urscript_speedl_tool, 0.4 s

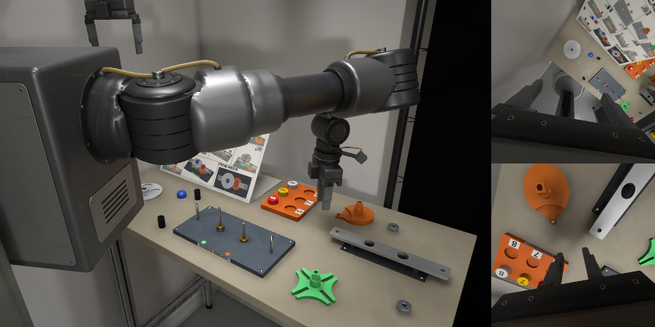R 199 505 828, -1 100 0, 12 0 -99, 35. L -339 115 972, 0 100 0, 99 0 -17, 110. Base. Camera 586, -1 42 91, 100 2 0

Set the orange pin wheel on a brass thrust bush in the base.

speedl(in_tool([0.203, -0.049, -0.024, -0.01, -0.01, 0.26]), a=5) # right
rq_move(174) # right
speedl(in_tool([0.000, 0.000, 0.000, 0.00, 0.00, 0.00]), a=5) # left
rq_move(0) # left
set_base([0.000, 0.000, 0.000])
